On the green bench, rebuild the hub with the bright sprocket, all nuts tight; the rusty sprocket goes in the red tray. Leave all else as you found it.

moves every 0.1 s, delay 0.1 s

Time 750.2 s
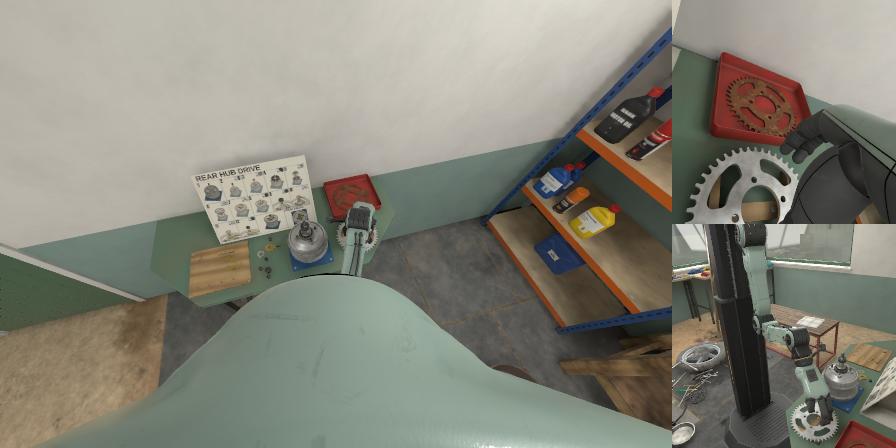C558 R525702372500600500528500596096t519499648i530613650m508614650r486548579e506663259 E497558

R501509496
R501506500
hold
R499500500
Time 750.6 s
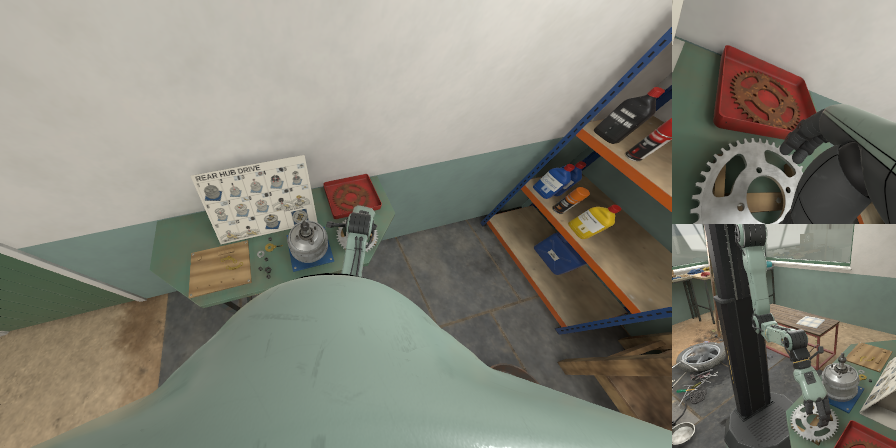C558 R525705371500600500528500596096t519499648i530613650m508614650r486548579e505663257 E497558

hold
R500500500
hold
hold
R501500501
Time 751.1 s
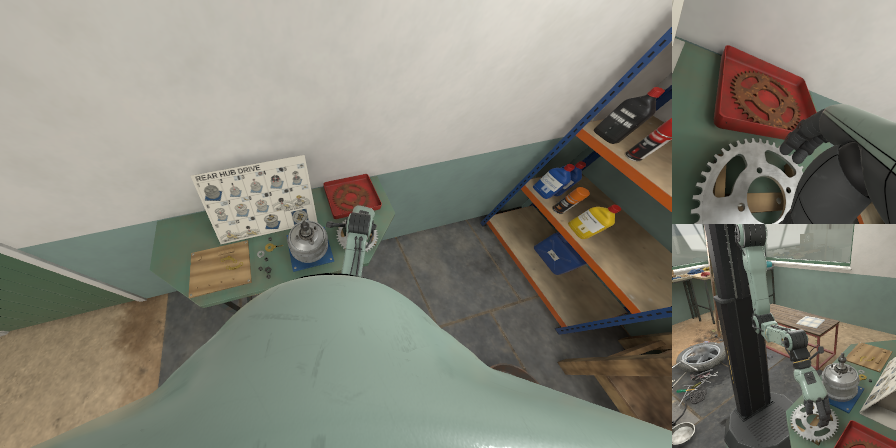C558 R525705371500600500528500596096t519499648i530613650m508614650r486548579e505663257 E497558

hold
hold
R501506500
R502512500
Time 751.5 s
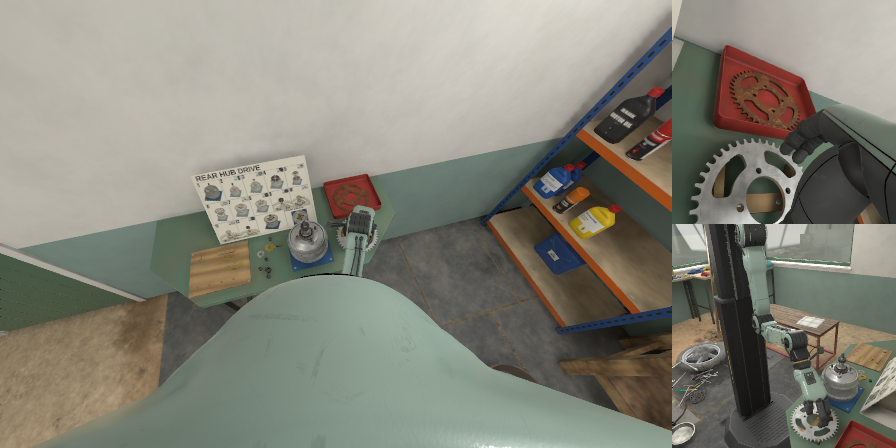C558 R526706371500600500528500596096t519499648i530613650m508614650r486548579e506663257 E497558

R502515500
R502515501
R501514500
R500511500
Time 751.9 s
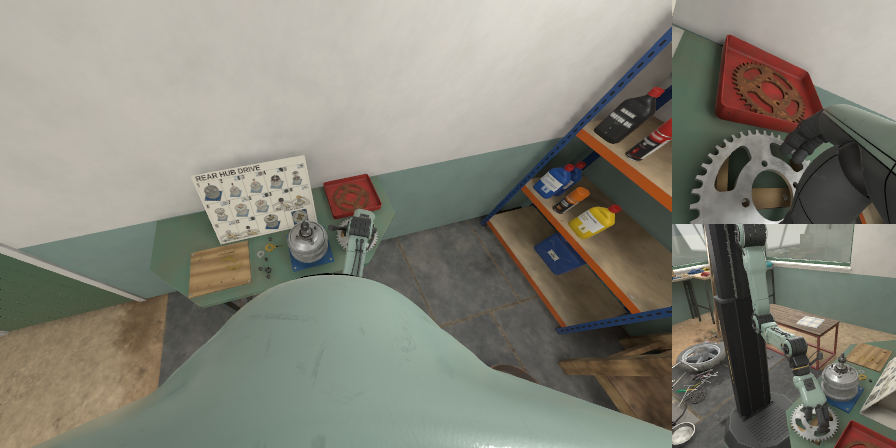C558 R526712371500600500528500596096t519499648i530613650m508614650r486548579e506663257 E497558

R500508500
R500505500
hold
hold
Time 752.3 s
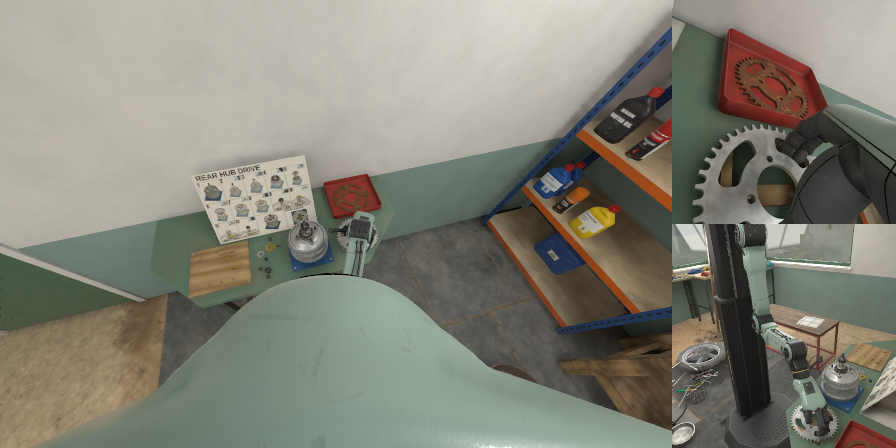C558 R526715371500600500528500596096t519499648i530613650m508613650r486548579e506663257 E497558

hold
Rt500505500i500497500m500496500
Rt500507500i500496500m500495500
Rt500502500i500496500m500495500
Ri500496500m500499500
Rt500510501i500498500m500497500
Rt501523501i500492501m500491500r500500497
Rt502535499i499486501m500485499r500500496
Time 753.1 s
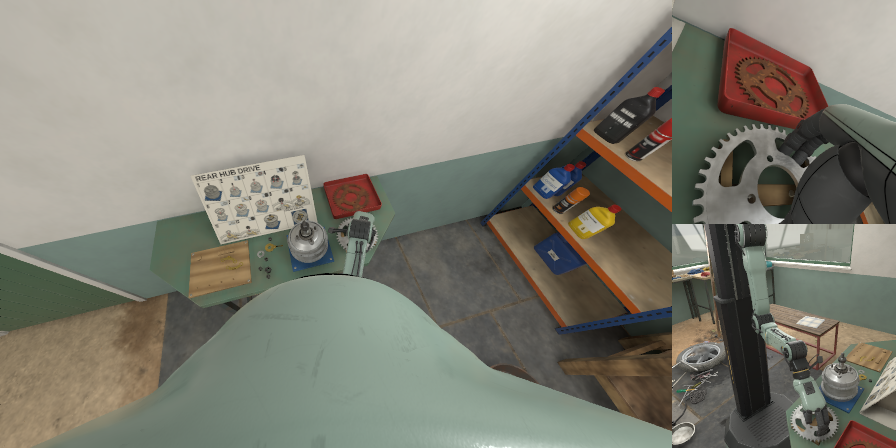C558 R526715371500600500528500596090t519501648i530610650m508610650r486548579e505663257 E497558

Rt502537497i499484500m500483498
R500499501t501535497r500500497
R500496501r500500497
R500493500r500500497
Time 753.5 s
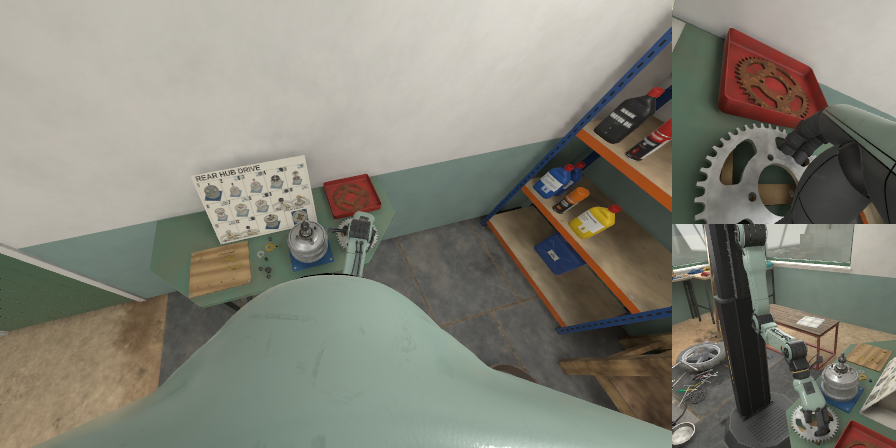C558 R526715371500600500528500596087t520504649i531610650m508610650r486549575e505663257 E497558

R500489500r500501497
R500486500r500501497
R500480500501499500500
R499474499r500501497
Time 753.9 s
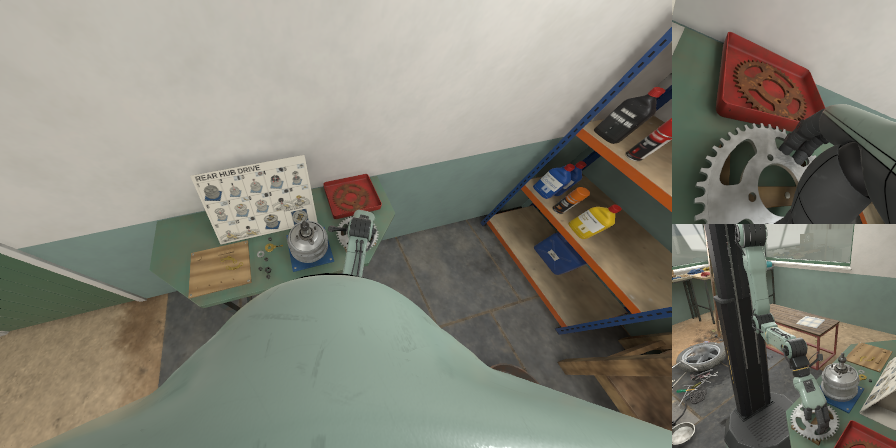C558 R526711371500600500528500596087t520504649i531610650m508610650r486549571e506663257 E497558

R499468498
R497461497500499500500
R494454496r500502499
R489451494499498500500
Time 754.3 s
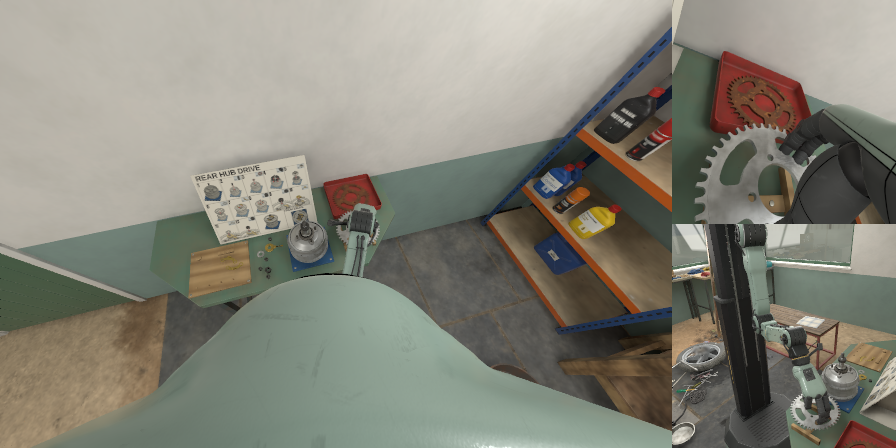C558 R525696370500600501526499596087t520504649i531610650m508610650r486550568e506663258 E497558

R484452493
R478454492
R473457492500499501500
R468461492
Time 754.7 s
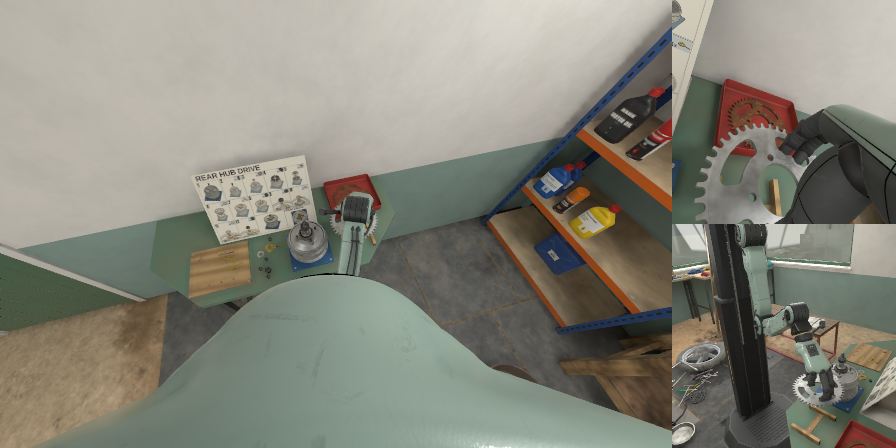C558 R517676367500600501525499597087t519504649i531610650m508610650r486552567e505662263 E497558

R465465491
R462469490
R459474490
R457482490
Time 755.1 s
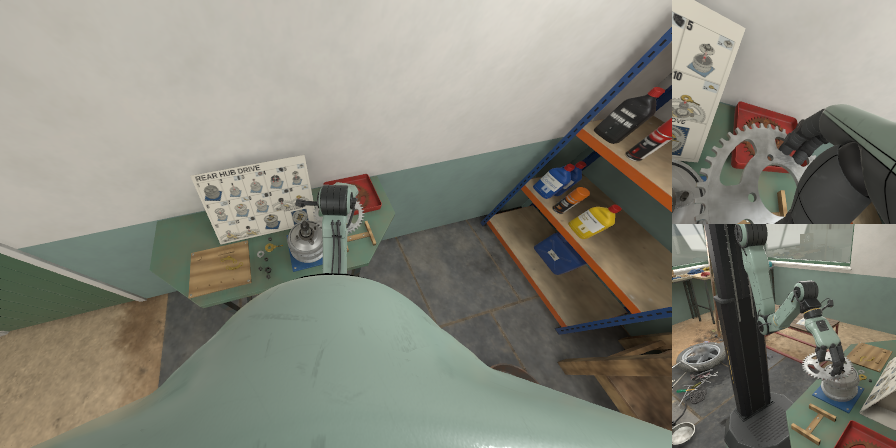C558 R502662363500600501524499597087t519504649i531610650m508610650r486552567e501661267 E497558

R457491491
R460500492499499500500
R465506493
R473509494
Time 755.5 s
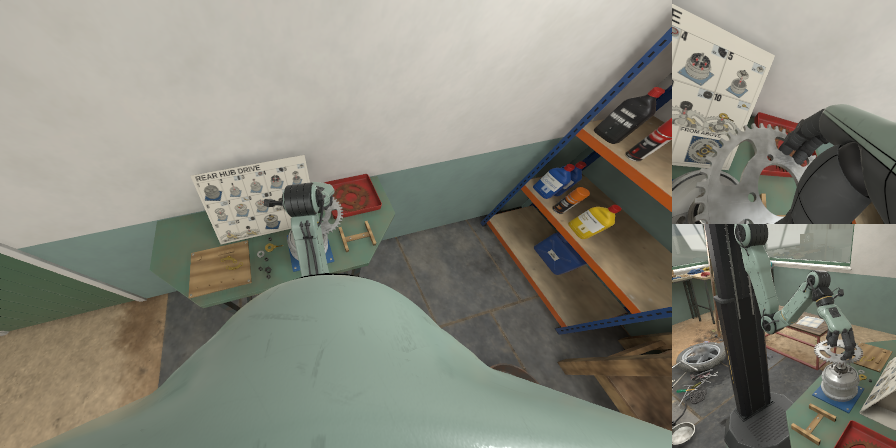C558 R484660359500600500524500597087t519504649i531610650m508610650r486552567e497661267 E497558

R481512496
R489515498
R496518499
R500520499
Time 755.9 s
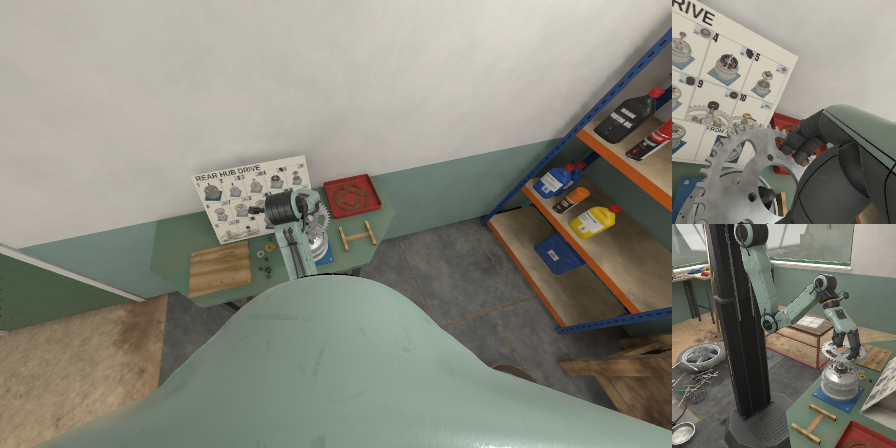C558 R476667358500600500524500597087t519504649i531610650m508610650r486552567e496662262 E497558

R501520499
R500518499
R500515500t503534497i498483500
R500512500
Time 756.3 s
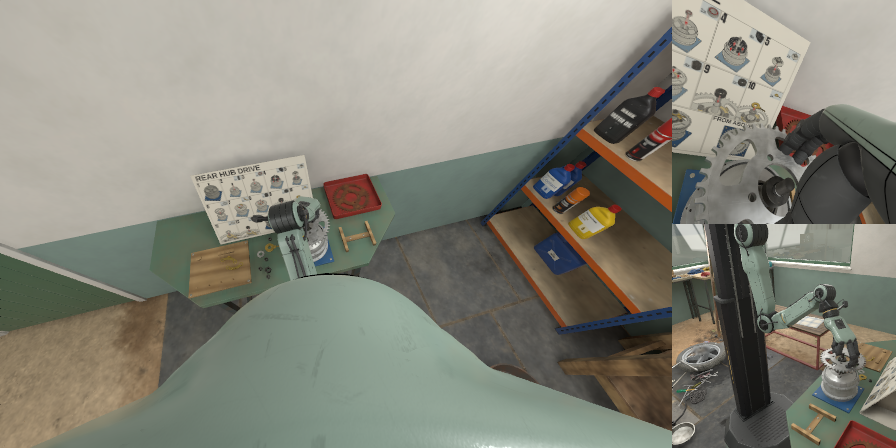C558 R476677358500600500524500597087t519504649i531610650m508610650r486552567e498663257 E497558

R500509500
R500507499
R500505499
R500502500
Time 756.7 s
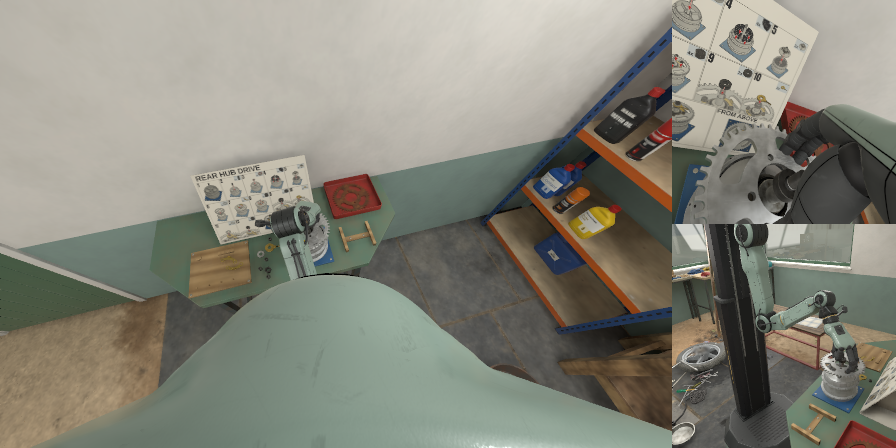C558 R476682358500600500524500597087t521504649i530610650m508610650r486552567e499663255 E497558

Rt500534497
hold
R501498499
hold
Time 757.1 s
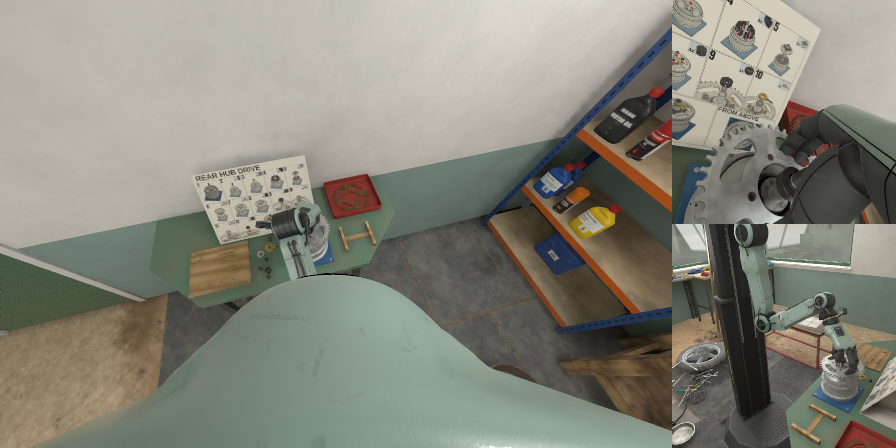C558 R476683358500600500524500597087t520504649i530610650m508610650r486552567e499663254 E497558

hold
R500497498500500499500
R500498497
R500499498
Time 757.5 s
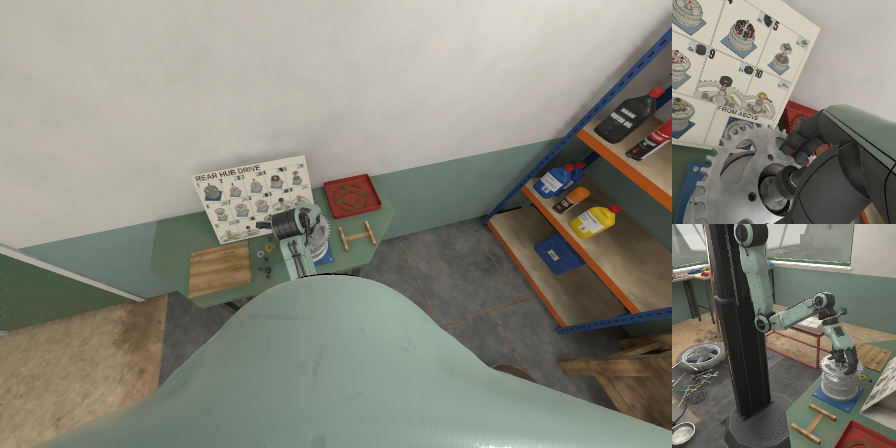C558 R476683357501600500524500597087t520504649i530610650m508610650r486552567e499663254 E497558

R500500499
R500501500
R500502500
R500501500
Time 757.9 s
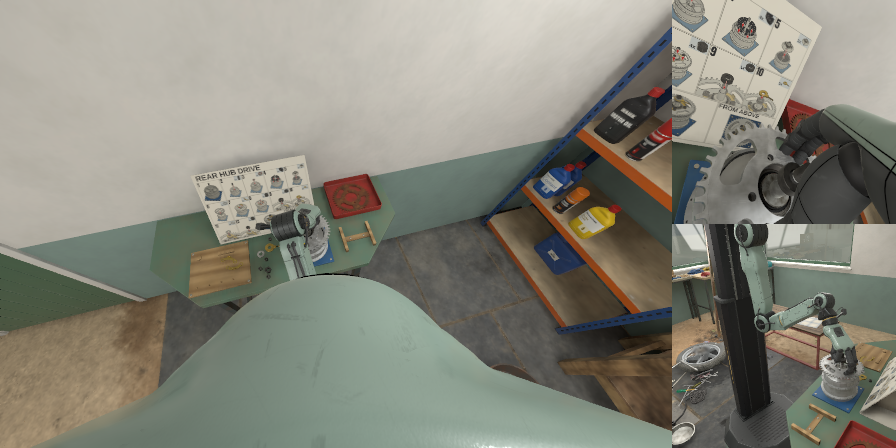C558 R476684357501600500524500597087t520504649i530610650m508610650r486552567e499663253 E497558

R500501500
R501501499
R501501499
R500501500
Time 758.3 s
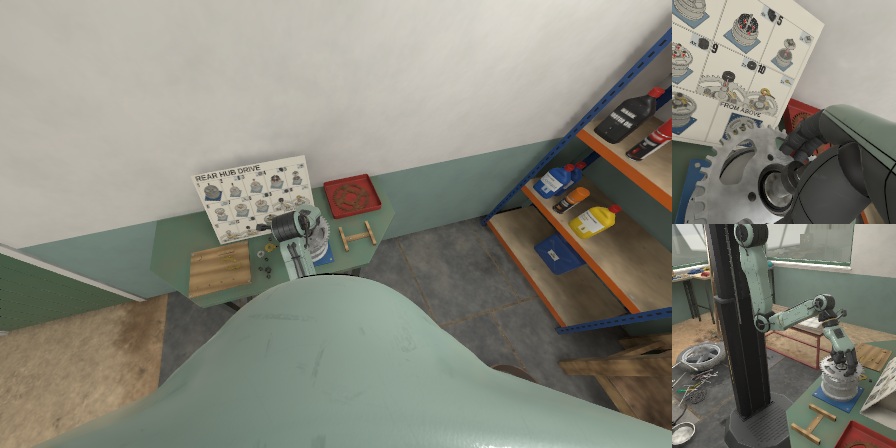C558 R476685357501600500524500597087t520504649i530610650m508610650r486552567e500663253 E497558

R500501500
R500501500
R501502499
R501503499
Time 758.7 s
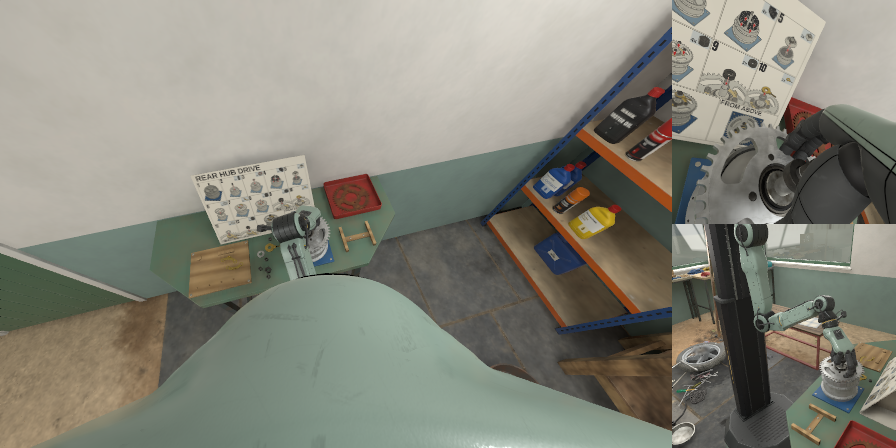C558 R476686357501600500524500597087t520504649i530610650m508610650r486552567e500664253 E497558

hold
R500503500
hold
hold
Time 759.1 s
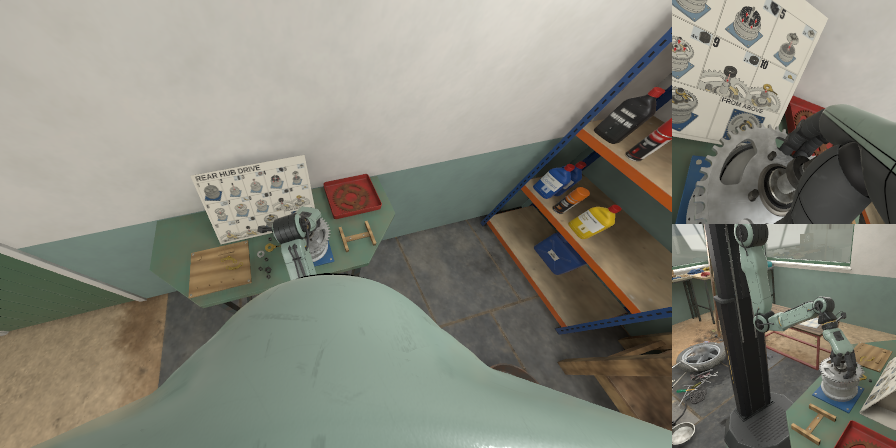C558 R476688357501600500524500597087t520504649i530610650m508610650r486552567e500664252 E497558

R500500500t499526499i499487501m500487499
Rt500509500i500496500m500496500
Rt500499500i500501500m500501500
hold
Ri500501500m500501500
Rt500500501i500501500
Rt500498500i500503500m500503500
Rt500497500i500503500m500504500
Ri500502500m500503500r500500501
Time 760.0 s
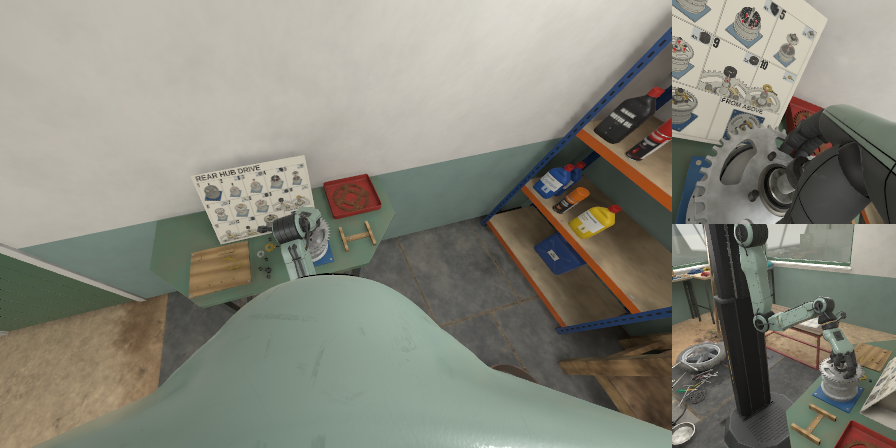C558 R476688357501600500524500597095t520500649i531614650m508613650r486552567e500664252 E497558

Ri500499500m500499500r500498505
Rr500499506
R500497500t500501500r500499506
R500493500r500499506
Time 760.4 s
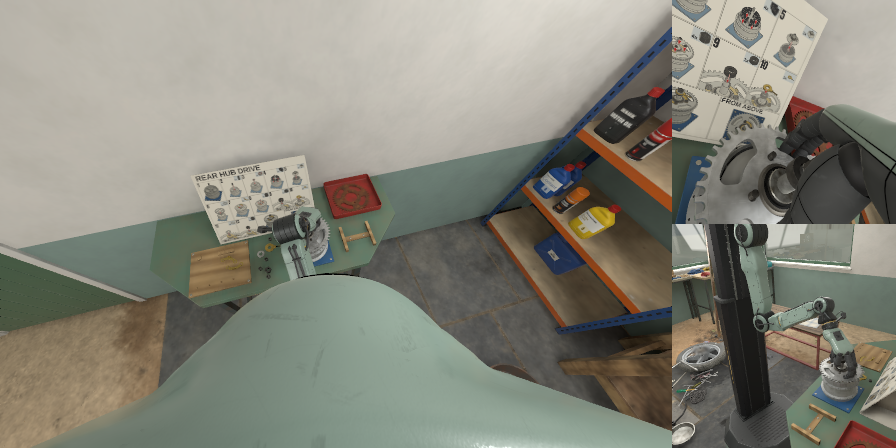C558 R476688357501600500524500597097t520498649i531613650m508614650r486551573e500664252 E497558

R500485500r500498505
R500479500r500498504
R500473500
R500469500
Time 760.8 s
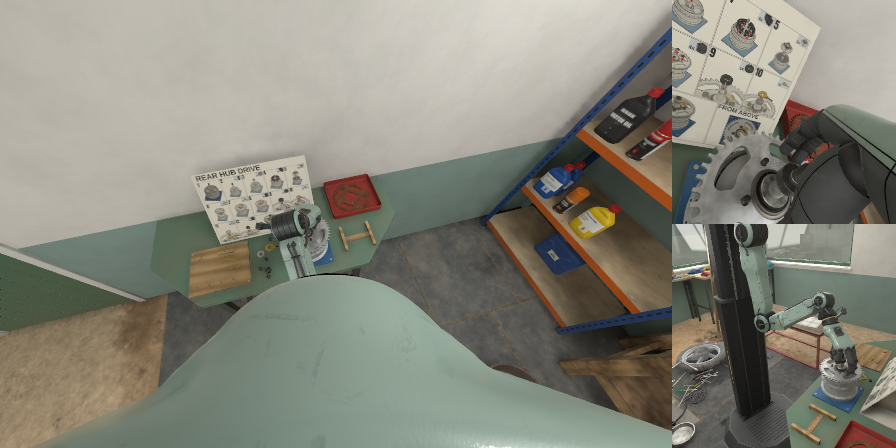C558 R476680357501600500524500597095t520499649i531613650m508613650r486548579e499663256 E497558

R500471500
R500475500
R500480500
R500485501
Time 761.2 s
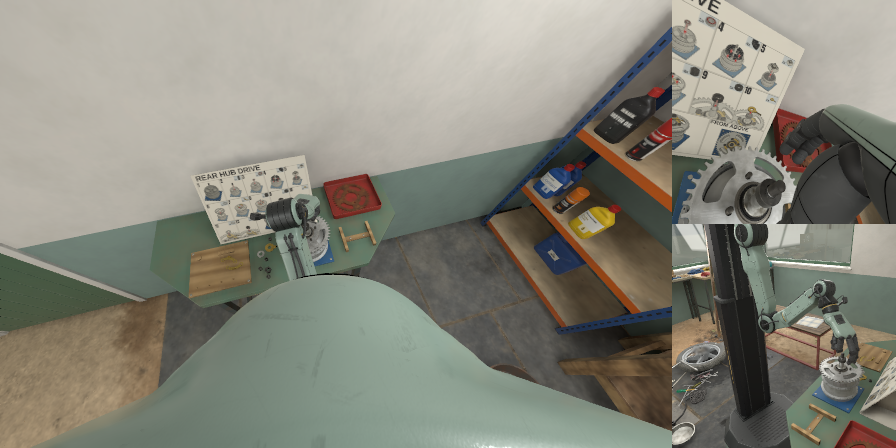C558 R476668357501600500524500597095t520499649i531613650m508613650r486548579e496662262 E497558

R500490501
R500494500
R500497500
hold
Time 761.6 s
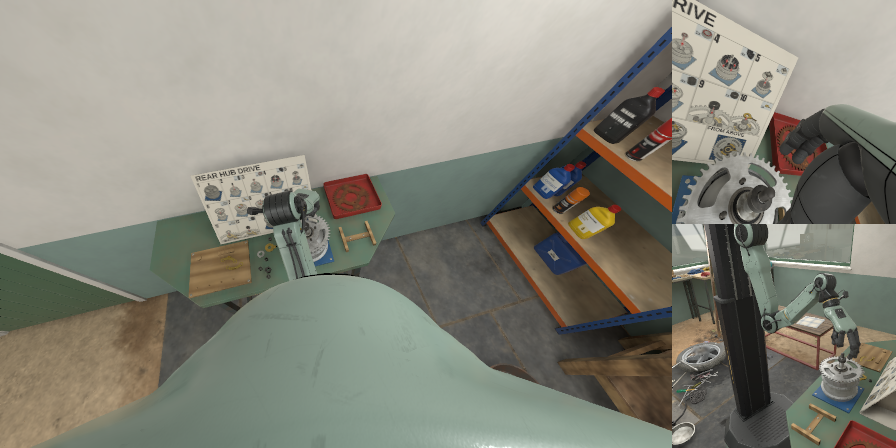C558 R476664357501600500524500597095t520499649i531613650m508613650r486548579e495662264 E497558

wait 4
R500500499
hold
hold
hold
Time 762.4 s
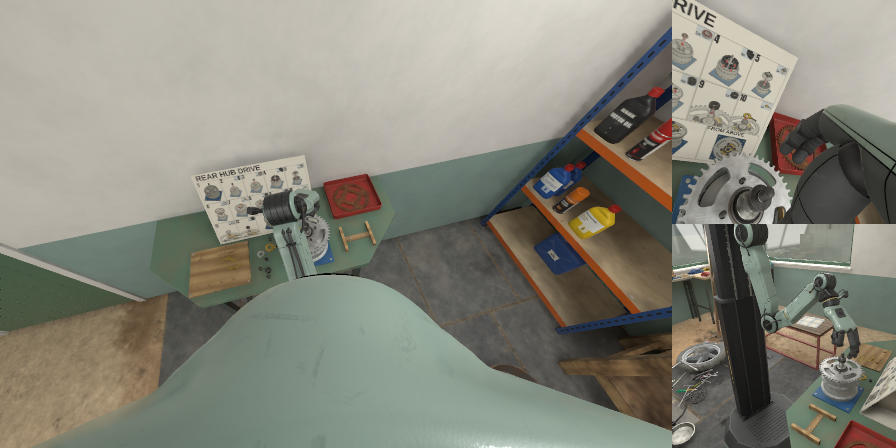C558 R476664357501600500524500597095t520499649i531613650m508613650r486548579e496662264 E497558

Ri500501500m500499500
Rt500497500i497504500m499483497
Rt499493500i493508500m498454479
Rt500490499i492509499m499448457
Rt500492499i492506499m501461452
Rm502485467
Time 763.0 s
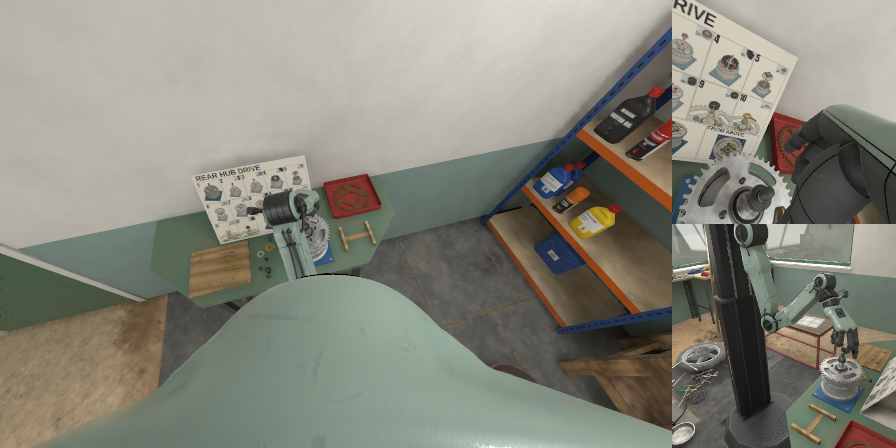C558 R476664357501600500524500597083t519490648i523623649m506561616r486548579e496662264 E497558

hold
Ri500501500m501499493
Rm500500495
hold
